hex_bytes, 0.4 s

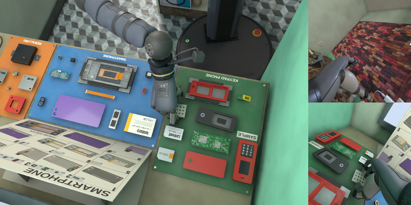R -27 800 277, 24 97 -5, -20 0 -98, 21, tips 17 22 106, 17 72 108, 6 44 69, -10 41 62, -22 40 56. L 522 519 314, -40 -5 -91, -86 36 36, 96, tips 15 12 123, 21 -106 124, 4 -106 125, -13 -107 122, -28 -104 102. Camera 804, -12 93 36, 99 13 0

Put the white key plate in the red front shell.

84D7EA7547FC80081DCE2800800800800800800800800800800800800800800800800800800800800800000800800800800800800800800800800800800800800800
